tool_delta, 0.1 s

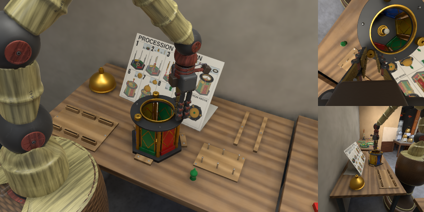R 104 733 836, 0 100 0, -39 0 92, 23. Base. Camera 929, 3 65 76, 100 -4 0

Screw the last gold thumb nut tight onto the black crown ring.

R500500501500500546477 B500500500
